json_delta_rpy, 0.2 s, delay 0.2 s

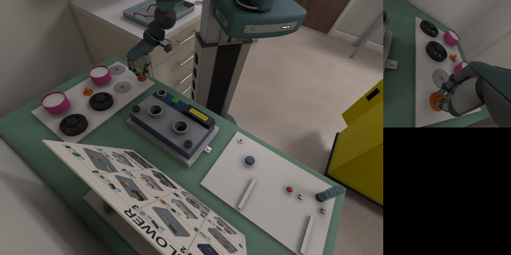R 72 -429 62, 0 0 -100, -1 -100 0, 3, tips 16 36 124, 24 55 125, 6 54 125. Base. Camera 716 -421 563, -54 20 -81, 26 96 6

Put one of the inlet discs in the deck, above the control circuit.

{"arm": {"position": {"x": 35.1, "y": 10.7, "z": 20.6}, "rotation": {"roll": 0.1, "pitch": 0.1, "yaw": 4.9}, "grip": 0.00, "thumb": {"thumb_x": -0.9, "thumb_y": 1.0, "thumb_z": 0.0}, "index": {"index_x": 0.1, "index_y": -1.1, "index_z": -0.6}, "middle": {"middle_x": -0.2, "middle_y": -0.9, "middle_z": -0.7}}}
